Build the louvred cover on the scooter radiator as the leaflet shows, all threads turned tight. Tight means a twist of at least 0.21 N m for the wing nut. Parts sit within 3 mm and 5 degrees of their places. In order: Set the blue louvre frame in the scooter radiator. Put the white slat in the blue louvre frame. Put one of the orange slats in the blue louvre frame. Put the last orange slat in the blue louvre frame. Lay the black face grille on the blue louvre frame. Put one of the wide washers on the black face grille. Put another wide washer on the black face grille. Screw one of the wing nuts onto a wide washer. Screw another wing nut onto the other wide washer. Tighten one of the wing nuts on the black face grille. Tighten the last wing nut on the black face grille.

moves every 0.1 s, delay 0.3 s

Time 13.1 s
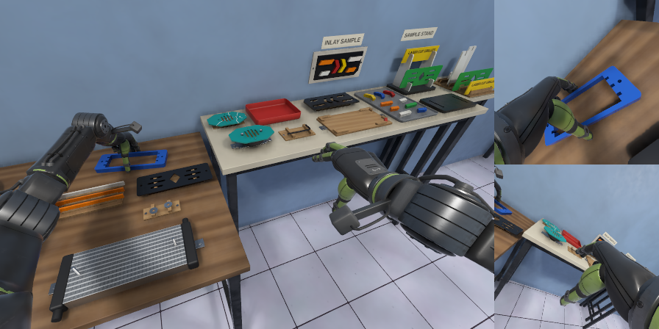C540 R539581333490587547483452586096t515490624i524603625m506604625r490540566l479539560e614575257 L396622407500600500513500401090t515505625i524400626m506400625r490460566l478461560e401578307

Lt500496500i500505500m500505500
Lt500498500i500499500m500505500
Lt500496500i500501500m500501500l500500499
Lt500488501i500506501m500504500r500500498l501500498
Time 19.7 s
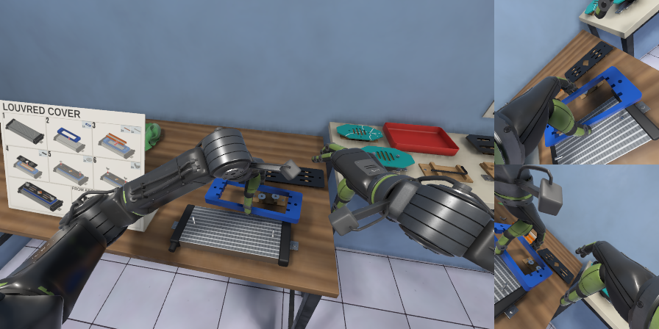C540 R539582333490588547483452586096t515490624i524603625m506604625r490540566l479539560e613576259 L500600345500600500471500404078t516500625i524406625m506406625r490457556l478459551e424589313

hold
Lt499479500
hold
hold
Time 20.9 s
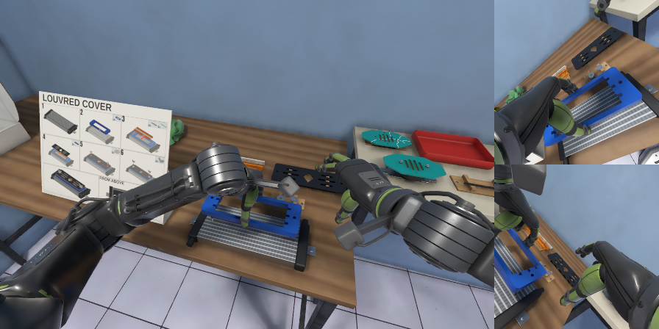C540 R543590330490587548483451586096t515490624i524603625m506604625r490540566l479539560e617580247 L498604335500600500471500404078t515500625i524406625m506406625r490457556l478459551e422592312

R507515493
R503507496
hold
hold
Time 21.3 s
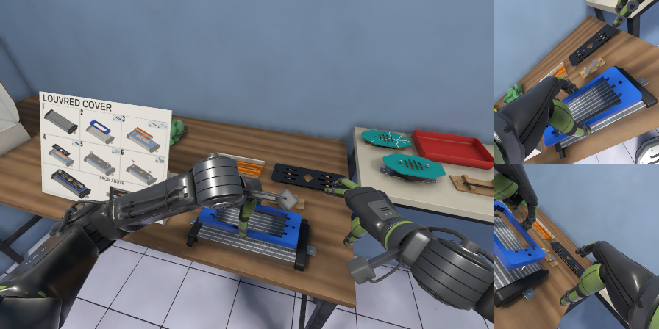C540 R549601325491587548484451586096t515490624i524603625m506604625r490540566l479539560e620583238 L498605333500600500471500404078t515500625i524406625m506406625r490457556l478459551e422591312

hold
hold
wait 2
R499499500
Lt501479500m500511500
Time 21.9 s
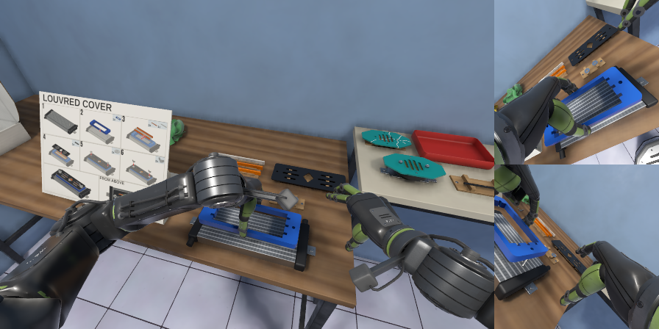C540 R549602325491587548484452586096t515490624i524603625m506604625r490540566l479539560e620583237 L498605333500600499471500404078t515500625i524406625m506406625r490457556l478459551e422591312

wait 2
L499502501500499500500
L499506503
L498507504501498499500
L498505504
L499503501
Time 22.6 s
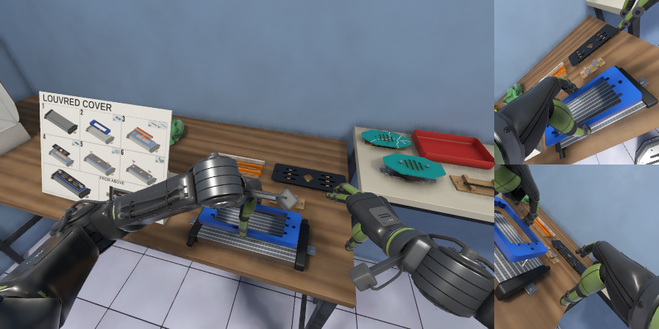C540 R549602325491587548484452586096t515490624i524603625m506604625r490540566l479539560e620584237 L498606334500600499471499404078t515500625i524406625m506406625r490457556l478459551e421592311

L500502500
L500502499
L500503499
L499503499
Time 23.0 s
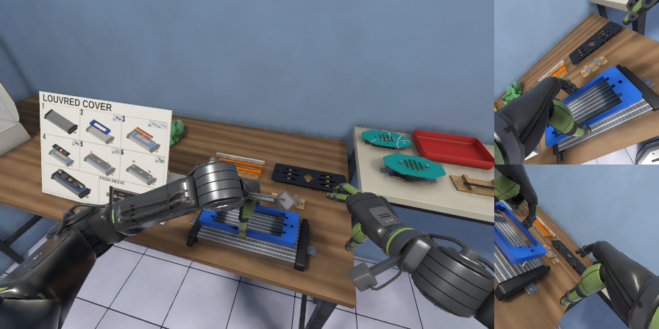C540 R549602325491587548484452586096t515490624i524603625m506604625r490540566l479539560e620584237 L498608335501600500473500404078t515500625i524406625m506406626r490457556l478459551e420593310

L499504499
L499503499
Lt502479500
hold
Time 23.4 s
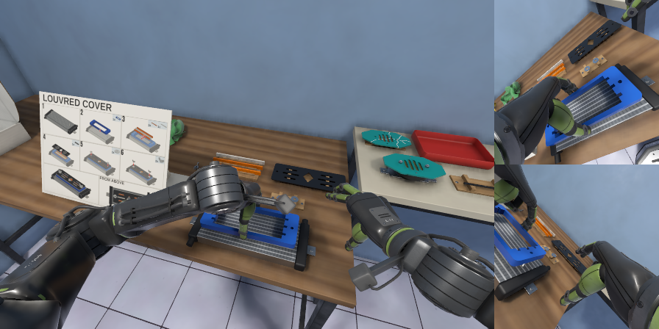C540 R549602325491587548484452586096t515490624i524603625m506604625r490540566l479539560e620584237 L498610335501600500473501404078t515500625i524406625m506406626r490457556l478459551e420594309

hold
L500501500
L500502500
L499502499
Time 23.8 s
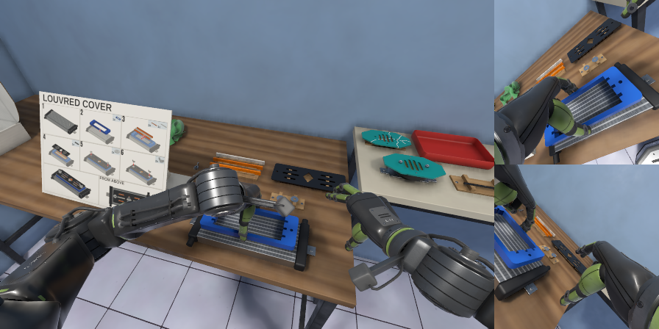C540 R549602325491587548484452586096t515490624i524603625m506604625r490540566l479539560e620584237 L498611335501600500473501404078t516500625i524406626m506406626r490457556l478459551e419594309

L499501499
hold
hold
hold
